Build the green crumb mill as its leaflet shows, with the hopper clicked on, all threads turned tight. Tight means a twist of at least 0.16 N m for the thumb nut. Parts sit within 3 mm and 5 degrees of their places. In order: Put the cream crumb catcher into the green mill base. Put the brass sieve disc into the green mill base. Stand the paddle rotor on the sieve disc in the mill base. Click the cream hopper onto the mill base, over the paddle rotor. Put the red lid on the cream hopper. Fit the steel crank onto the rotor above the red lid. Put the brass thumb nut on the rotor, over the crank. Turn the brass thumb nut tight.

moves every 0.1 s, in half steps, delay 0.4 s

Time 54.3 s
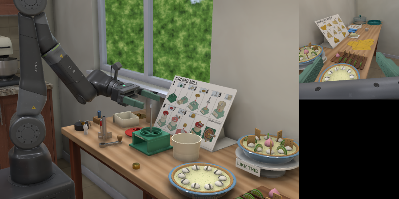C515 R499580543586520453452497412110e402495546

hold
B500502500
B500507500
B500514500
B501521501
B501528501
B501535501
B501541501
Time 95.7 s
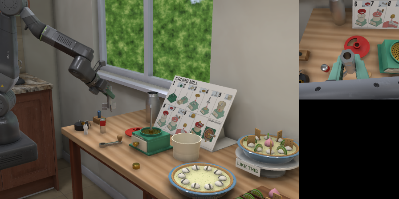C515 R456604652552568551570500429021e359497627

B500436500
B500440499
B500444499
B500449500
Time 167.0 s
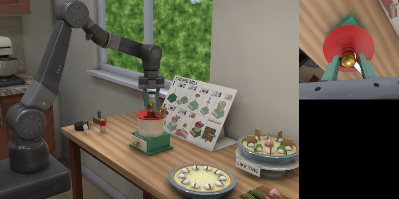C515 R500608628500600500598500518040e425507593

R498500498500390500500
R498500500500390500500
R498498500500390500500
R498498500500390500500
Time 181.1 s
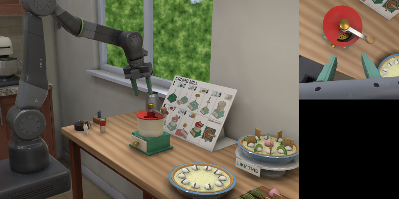C515 R491590608524596514592482465050e400496573

R495498491
hold
R500500500500500500500
hold
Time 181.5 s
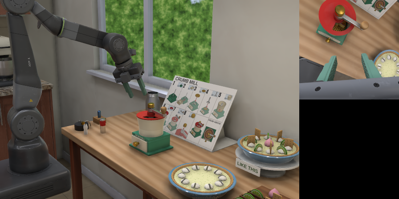C515 R486588597536591520589473464050e386494563

hold
hold
hold
hold
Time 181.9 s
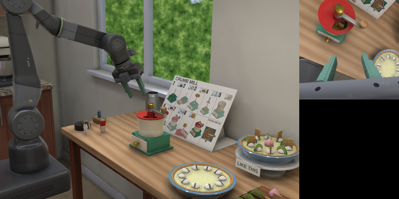C515 R486588596537591521589472463050e384494562

hold
hold
hold
hold
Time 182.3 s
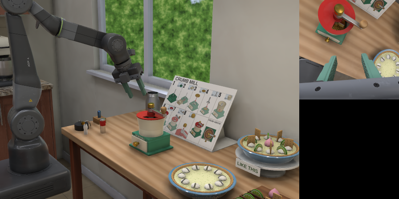C515 R486588596537591521589472463050e384494562

done
